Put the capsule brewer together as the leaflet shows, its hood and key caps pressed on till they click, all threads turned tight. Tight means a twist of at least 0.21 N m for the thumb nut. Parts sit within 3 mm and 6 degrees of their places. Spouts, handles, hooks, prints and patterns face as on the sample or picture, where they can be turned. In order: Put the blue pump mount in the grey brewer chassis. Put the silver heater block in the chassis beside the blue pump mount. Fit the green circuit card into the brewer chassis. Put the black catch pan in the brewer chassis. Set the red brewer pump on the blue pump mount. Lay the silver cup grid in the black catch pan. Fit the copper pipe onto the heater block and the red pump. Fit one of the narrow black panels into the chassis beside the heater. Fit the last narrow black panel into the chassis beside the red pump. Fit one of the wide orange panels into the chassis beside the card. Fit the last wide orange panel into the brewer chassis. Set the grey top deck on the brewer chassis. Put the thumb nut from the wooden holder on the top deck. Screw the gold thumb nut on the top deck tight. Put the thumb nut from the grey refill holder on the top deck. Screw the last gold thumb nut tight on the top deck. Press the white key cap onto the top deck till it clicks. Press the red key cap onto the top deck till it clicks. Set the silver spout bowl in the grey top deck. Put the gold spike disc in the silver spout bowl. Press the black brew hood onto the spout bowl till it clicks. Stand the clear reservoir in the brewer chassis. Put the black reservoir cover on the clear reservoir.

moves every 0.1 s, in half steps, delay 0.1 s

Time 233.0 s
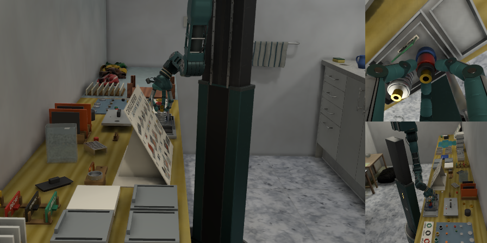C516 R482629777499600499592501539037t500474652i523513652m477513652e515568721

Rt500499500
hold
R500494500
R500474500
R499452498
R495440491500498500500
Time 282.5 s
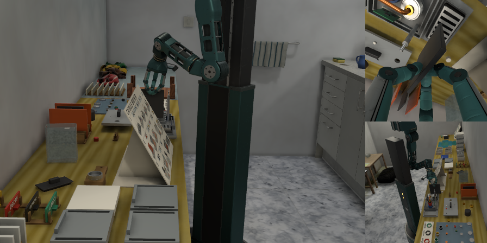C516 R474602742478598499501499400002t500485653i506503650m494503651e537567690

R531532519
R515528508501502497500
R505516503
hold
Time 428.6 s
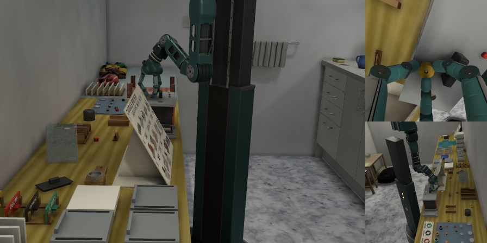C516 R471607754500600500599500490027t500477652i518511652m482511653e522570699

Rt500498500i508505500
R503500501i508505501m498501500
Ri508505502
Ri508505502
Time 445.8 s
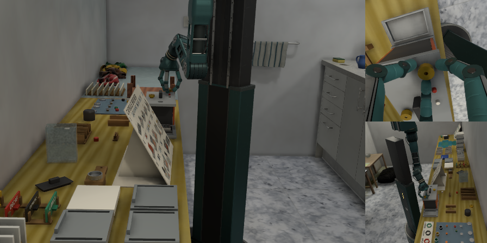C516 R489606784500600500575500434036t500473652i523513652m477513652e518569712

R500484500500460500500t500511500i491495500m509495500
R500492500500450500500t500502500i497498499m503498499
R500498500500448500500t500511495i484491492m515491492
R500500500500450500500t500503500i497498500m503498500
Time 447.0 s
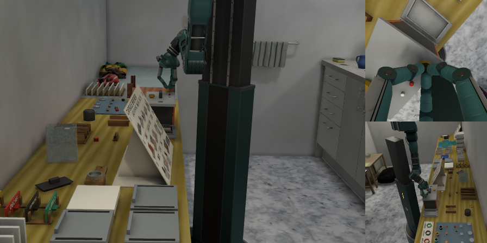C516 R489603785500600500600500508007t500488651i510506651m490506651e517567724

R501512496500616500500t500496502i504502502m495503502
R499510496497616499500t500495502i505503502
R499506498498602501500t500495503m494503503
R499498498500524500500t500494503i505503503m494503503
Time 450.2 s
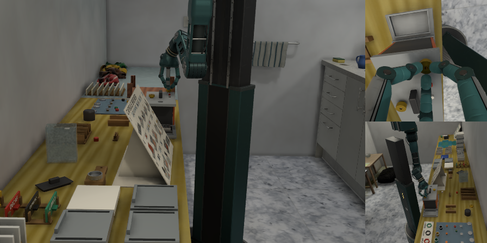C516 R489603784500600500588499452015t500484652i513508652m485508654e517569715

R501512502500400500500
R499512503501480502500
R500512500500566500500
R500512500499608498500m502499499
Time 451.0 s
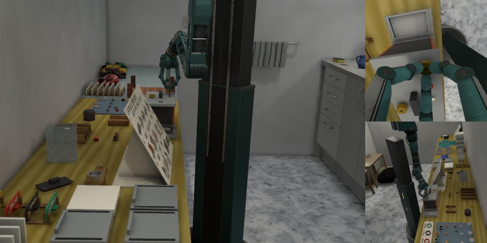C516 R489604784500600499574499433015t500485652i513508652m485508653e517569713

Ri500500501
Rm503498499
Rt500499501i500500501
R501504502499494498500
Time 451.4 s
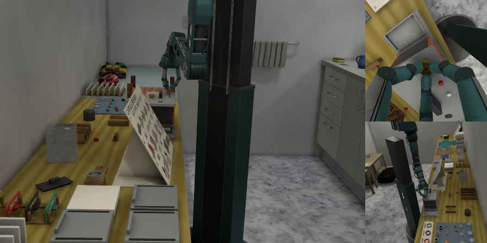C516 R489604784500600500551500414014t500485652i513508652m486508653e518569710

R500498500499456498500
R500492500500412500500
R501492502501390502500m502499499
R501496504501386502500m499500500
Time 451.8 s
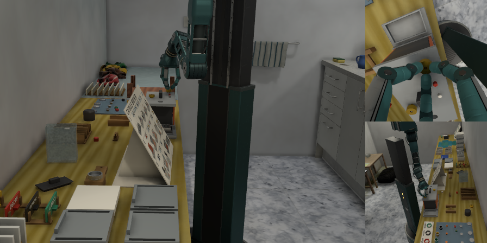C516 R489603784501600499576499435013t500484653i513508653m488507652e517569713

R499506503501384502500i500500499
R499512503501400502500t500500499
R499512503500480500500
R501514502499566498500m499501501
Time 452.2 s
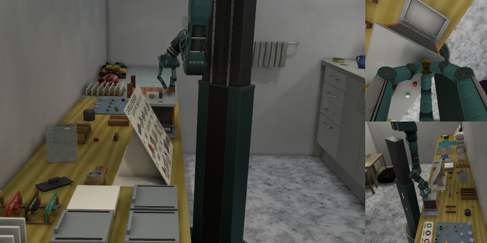C516 R489603784500600500599500510014t500484653i514508653m488507651e517567724

R500514500500608500500
R499512498502618499500i499500500m498501502
R498510501502618499500t500504499i495497498m502499500
R498504501502602499500t500507497i491495495m506496497
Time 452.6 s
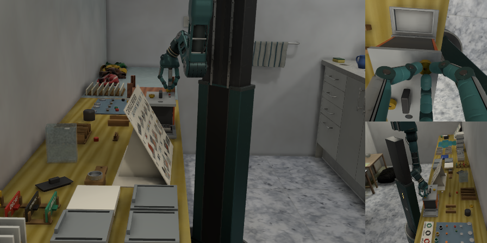C516 R490604784500600500587500450013t500484652i513508652m488507651e517568715

R499498503502524499500t500509496i489493494m509495496
R499492503500438500500i490494494m507496496
R498492501501396502500t500505498i493496496m501500500
R499494498501386502500
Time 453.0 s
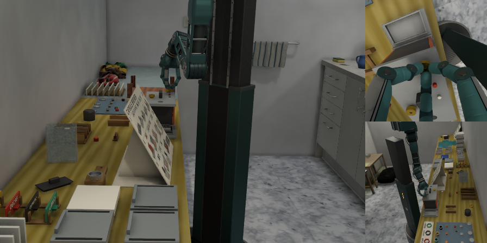C516 R490603784501600499576499435004t500487651i511506651m495503647e517569713

R500504500503384501500t500495503i505503503m492505505
R499512503501400502500
R499514503500478500500
R500514500500566500500t500496501
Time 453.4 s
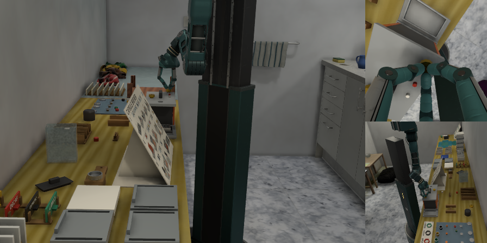C516 R489603784500600501599500510008t500488651i511506651m489506651e517567724

R502514499499610498500t500495502i503502502m497502502
R502514499499618498500
R500510500499618498500t500494502i504502502m496502502
R500506500500602500500t500493503i505503503m495503503
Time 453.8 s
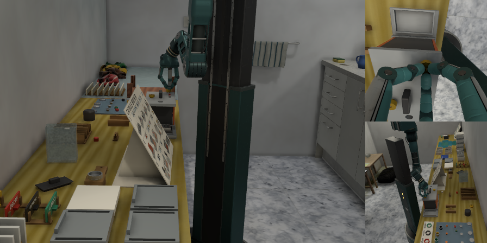C516 R489604784500600500587500450008t500488651i511506651m489506651e517568715

R500500500501524502500
R500494500500438500500t500493503i506503503m494503503
R502494499502396499500t500501500
R501498502503386501500t500503499m499501500
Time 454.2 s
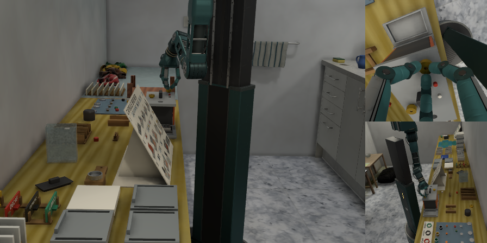C516 R489603784500600499576499435017t500481654i514508653m486508653e517569713

R501506504501386502500i499499499m502499499
R499510503501400502500i497499499
R498512501500480500500m502499499
R500512500499566498500i498499499m502499499
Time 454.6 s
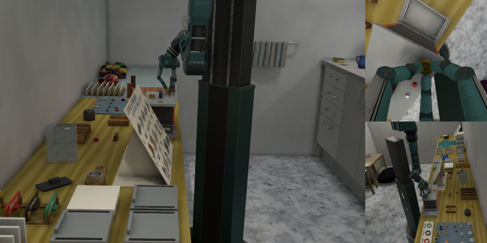C516 R489604784500600500599500510017t500484652i515509653m485509653e517567724

R502510499500608500500
R501510497500616500500i498499499m503498499
R500508500499620498500
R500504500500604500500t500501500
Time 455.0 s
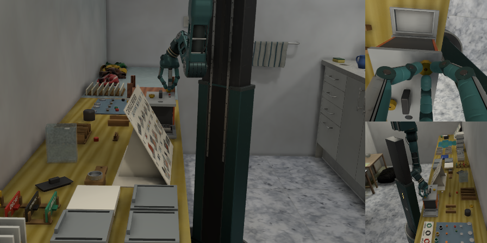C516 R489604784500600500587500451016t500484652i514508653m485508653e517569715

R500496500502524499500i498499499m503498499
R500492500502438499500i497498499
R501492502502396499500i498499500m501499500
R501496504503386501500m499500500
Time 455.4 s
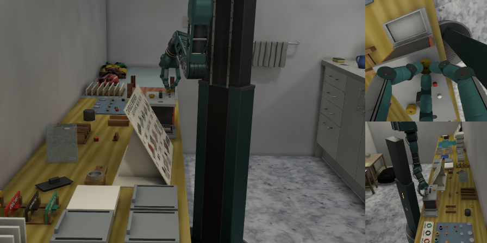C516 R489603784501600499576499435013t500485652i513508652m488507652e518569713

R499506504501384502500i501500500
R499512503500400500500t500499500
R498512501500480500500
R500514500500566500500i502501501m499501501
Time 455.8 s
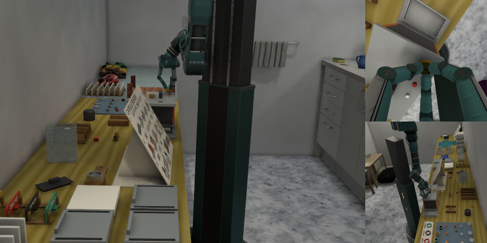C516 R489603784500600501599500510012t500485652i512507652m488507652e517567724

R499514498500608500500
R499514498500618500500i503502502m499500502
R499510498500618500500
R500506500500602500500
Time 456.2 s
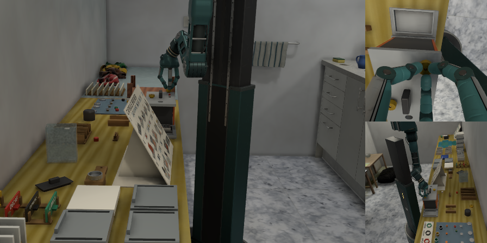C516 R489604784500600500587500450013t500484652i512507651m487507651e517568715

R498500501500524500500i504502502m498501502
R500494500502438499500i504502502m498501502
R501494502503396501500i503502502m498501502
R501498504503386501500i501501501m499500500
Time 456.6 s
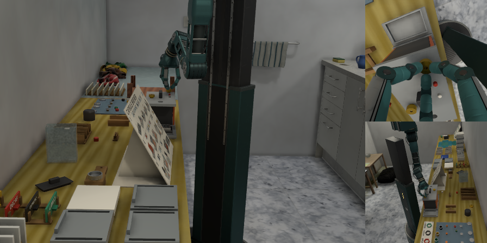C516 R489603784501600499576499435015t500484652i514508653m487508653e517569713

R501506504501384502500i499499499m501500499
R499512503501400502500i498499499
R498512501500480500500
R500512500500566500500
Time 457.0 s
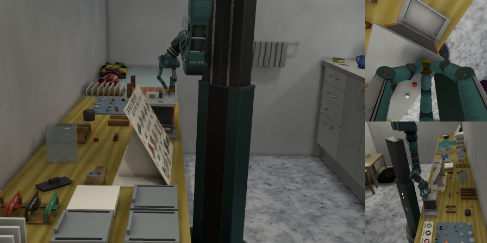C516 R489604784500600500599500510016t500485652i514508653m486508653e517567724

R500512500500608500500t500500501i499499500
R500512500500618500500
R500508500499618498500
R500506500499610498500i498499499m502499500
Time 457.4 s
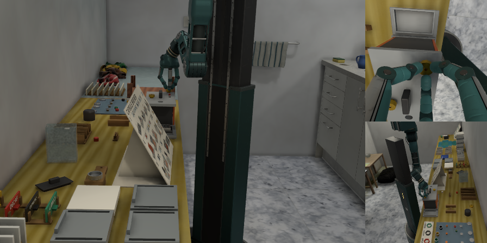C516 R489604784500600500587500450015t500485652i514508653m486508652e517568715

R500506500502570499500
R500506500503528501500
R500506500502508499500
Ri498499500m502499500
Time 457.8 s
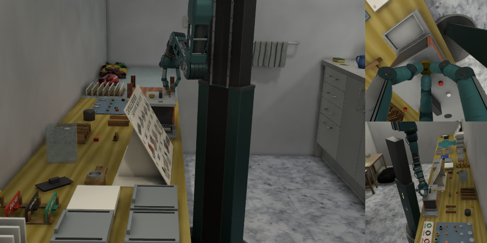C516 R489604784500600500551500414015t500485652i514508652m486508653e518569710

hold
R501504502500494500500
R500500500500454500500t500499500m502499499
R500494500500412500500
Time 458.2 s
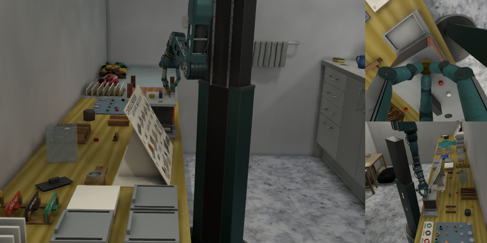C516 R489604784500600500552500415014t500485653i513508653m486508653e517569711

R501492502500390500500
R499496504503384501500m499500500
R499506503501384502500i500500499
R499512503501400502500t500501500i501501500
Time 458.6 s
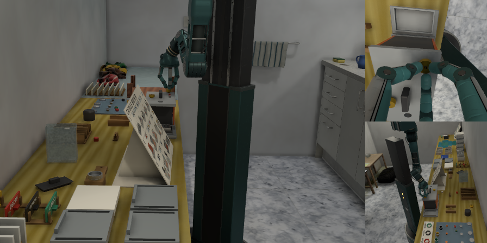C516 R489603784501600500596499472013t500484653i512507653m488507652e517568718

R501512502500480500500
R501514502500566500500
R500514500499608498500
R499514498500618500500i503502502m499500502
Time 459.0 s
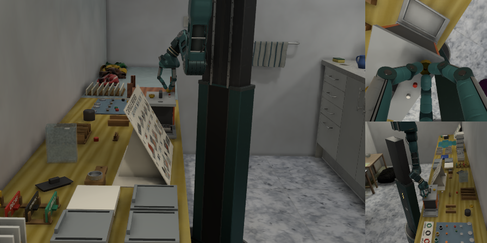C516 R489604784500600500600500491012t500485653i511506651m487507651e517567721

R499512498500620500500i504502502
R500506500500604500500
R500500500502524499500t500499500
R500494500502438499500i504503502m498501502
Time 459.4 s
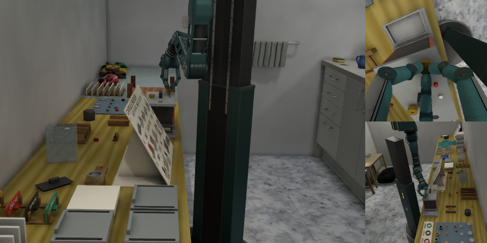C516 R489604784500600499562499421012t500485653i512507651m488507652e517569712

R501494502502394499500i504502502
R501498504503386501500i501501501
R501506504501386502500t500501500i499499500m500500499
R499512503501400502500i498499499
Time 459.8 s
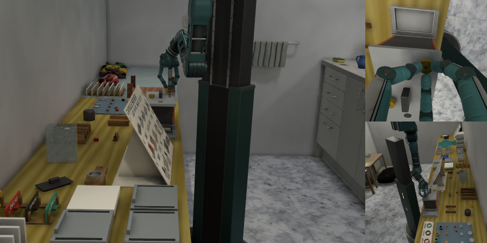C516 R489603784501600500596499472017t500484653i516509654m486508654e517568718

R498512501500480500500i498499499
R500512500500566500500
R500514500500608500500t500499500m502499500
R500512500499618498500i498499499
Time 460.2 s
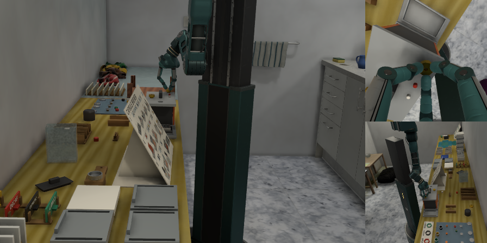C516 R489604784500600500600500490015t500486652i514508653m485508652e517567721

R500510500499618498500
R500504500500602500500t500499501
R500498500502524499500i498499499m502499500
R500494500502438499500
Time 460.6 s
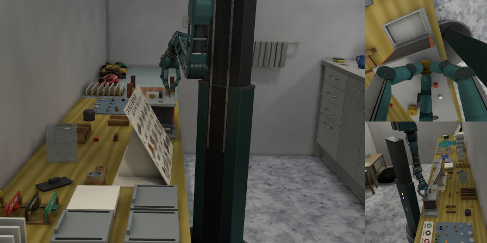C516 R489604784500600499562499422015t500485652i514508653m486508653e517569712

R501492502503396501500
R499496504503386501500m499500500
R499506503500384500500t500501500i500500501
R499512503500400500500
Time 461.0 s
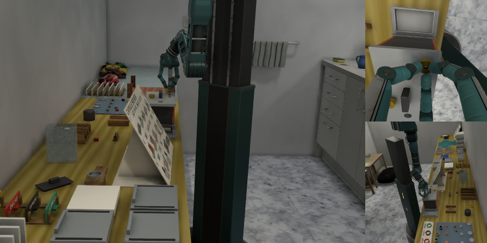C516 R489603784500600500596500472013t500484653i513507652m488507652e517568718

R499512503501480502500
R499514498498566501500i502501501
R499514496497608499500
R497514497499618498500t500499500i504502502
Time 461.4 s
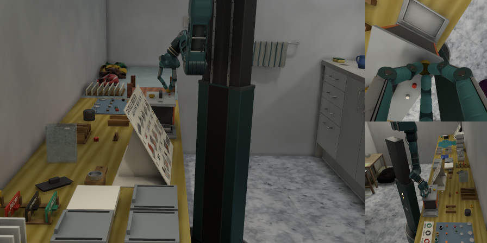C516 R490604785500600500600500491012t500485653i511506651m486508653e517567721

R497510497500618500500
R497506499501604502500i505503503
R497500499500524500500m501499500
R498494501500438500500i505503503
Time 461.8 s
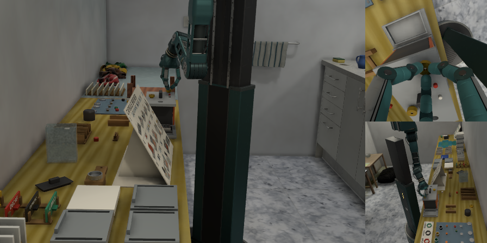C516 R490604784500600500562500421013t500485652i511507651m486508653e518569711

R501494502500396500500
R501498504503386501500i502501501
R501506502501384502500i499499499
R501512502501400502500i498499499
